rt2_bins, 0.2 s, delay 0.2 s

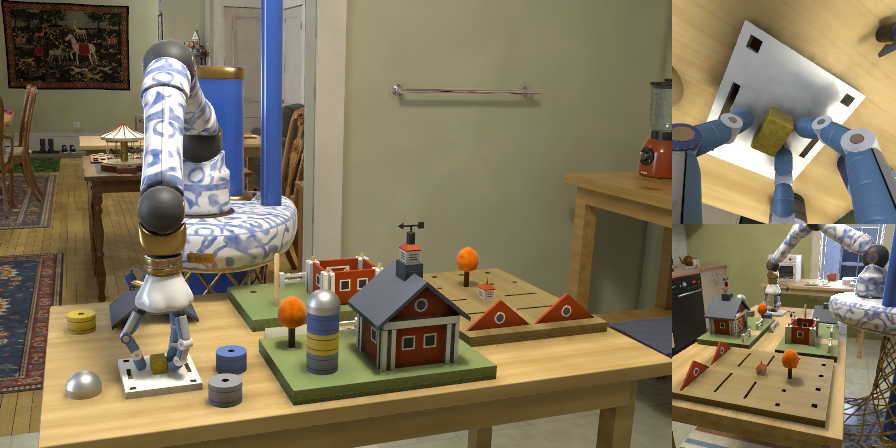R 595 58 10, 0 0 -100, -38 93 0, 39, tips 0 -40 147, 18 10 147, -19 10 146. Base. Camera 1735 367 488, -98 -3 -21, -4 100 2

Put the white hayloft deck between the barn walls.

0 128 128 128 128 128 128 222 128 138 128 122 124 128 134 125 128 128 128 128
